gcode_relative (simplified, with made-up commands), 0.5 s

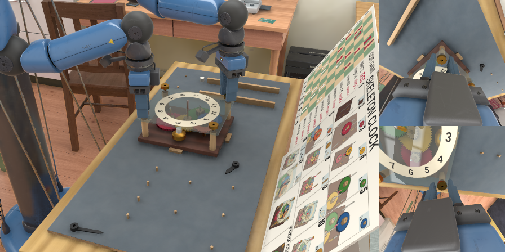R 416 -120 110, 0 0 -100, 31 -95 0, 31. L 607 31 109, 0 -1 -100, 59 -81 0, 31. Base. Camera 822 -965 685, -26 79 -56, 95 31 0

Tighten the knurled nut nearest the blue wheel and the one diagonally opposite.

T1 G91 G1 X0.8 Y0.0 Z-3.8 A0.1 B0.0 C-2.0 S0.0
T2 G91 G1 X0.1 Y-0.1 Z-3.7 A0.3 B0.1 C-2.0 S0.0
